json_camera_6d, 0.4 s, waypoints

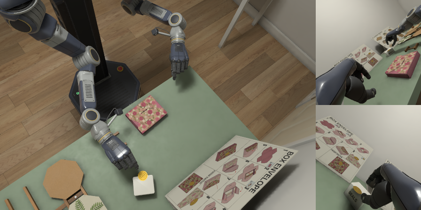R -93 226 865, 43 75 50, 55 22 -81, 15, tips 15 26 124, 15 68 125, 6 44 75, -10 41 66, -21 39 59. L 71 -133 1017, -5 86 50, -8 -50 86, 15, tips 15 -25 125, 16 -67 125, 6 -43 74, -10 -40 66, -22 -39 60. Base. Camera 985, 8 -37 -92
{"right": {"position": [-0.093, 0.226, 0.865], "rotation": [0.719, -0.619, 0.317, 0.548, 0.222, -0.807], "gripper": 0.015, "thumb": [0.015, 0.026, 0.124], "index": [0.015, 0.068, 0.125], "middle": [0.006, 0.044, 0.075], "ring": [-0.010, 0.041, 0.066], "little": [-0.021, 0.039, 0.059]}, "left": {"position": [0.071, -0.133, 1.017], "rotation": [-0.996, -0.005, -0.090, -0.076, -0.503, 0.861], "gripper": 0.015, "thumb": [0.015, -0.025, 0.125], "index": [0.016, -0.067, 0.125], "middle": [0.006, -0.043, 0.074], "ring": [-0.010, -0.040, 0.066], "little": [-0.022, -0.039, 0.060]}, "base": [0.000, 0.000, 0.000]}

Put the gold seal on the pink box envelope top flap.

{"right": {"position": [-0.085, 0.246, 0.889], "rotation": [0.713, -0.625, 0.318, 0.514, 0.157, -0.844], "gripper": 0.015, "thumb": [0.015, 0.026, 0.124], "index": [0.015, 0.067, 0.126], "middle": [0.006, 0.044, 0.075], "ring": [-0.010, 0.041, 0.065], "little": [-0.021, 0.039, 0.059]}, "left": {"position": [0.071, -0.133, 1.017], "rotation": [-0.996, -0.005, -0.090, -0.075, -0.503, 0.861], "gripper": 0.015, "thumb": [0.015, -0.026, 0.125], "index": [0.016, -0.067, 0.125], "middle": [0.006, -0.044, 0.075], "ring": [-0.010, -0.040, 0.066], "little": [-0.022, -0.039, 0.060]}, "base": [0.000, 0.000, 0.000]}
